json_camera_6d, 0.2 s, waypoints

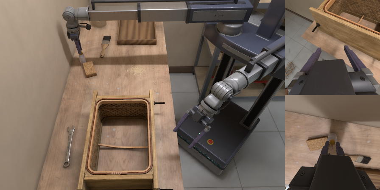R -376 -268 1322, 0 63 78, -8 -78 62, 24. L 166 172 892, -52 77 36, -59 -63 51, 80. Camera 966, 0 -63 -78
{"right": {"position": [-0.376, -0.268, 1.322], "rotation": [-0.996, 0.068, -0.050, -0.084, -0.777, 0.623], "gripper": 0.024}, "left": {"position": [0.166, 0.172, 0.892], "rotation": [-0.619, -0.057, -0.783, -0.585, -0.631, 0.509], "gripper": 0.080}}

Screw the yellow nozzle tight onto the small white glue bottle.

{"right": {"position": [-0.376, -0.268, 1.322], "rotation": [-0.996, 0.073, -0.052, -0.090, -0.777, 0.623], "gripper": 0.018}, "left": {"position": [0.166, 0.172, 0.892], "rotation": [-0.619, -0.057, -0.783, -0.585, -0.632, 0.509], "gripper": 0.080}}
